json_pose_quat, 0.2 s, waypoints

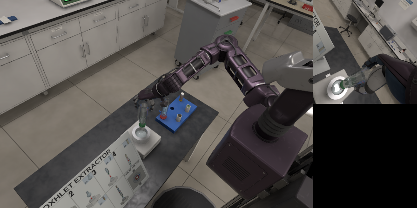R 473 13 1017, 0 0 -100, 86 51 0, 47, tips 13 10 105, 20 69 106, 5 69 106, -8 34 55, -18 33 50. Base. Camera 77 432 1709, 41 -52 -75, -69 -71 12
{"arm": {"position": [0.473, 0.013, 1.017], "rotation": [0.001, 0.496, 0.868, -0.002], "gripper": 0.047, "thumb": [0.013, 0.010, 0.105], "index": [0.020, 0.069, 0.106], "middle": [0.005, 0.069, 0.106], "ring": [-0.008, 0.034, 0.055], "little": [-0.018, 0.033, 0.050]}, "base": [0.000, 0.000, 0.000]}

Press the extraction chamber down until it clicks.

{"arm": {"position": [0.473, 0.013, 1.015], "rotation": [0.001, 0.496, 0.868, -0.001], "middle": [0.005, 0.070, 0.106]}}
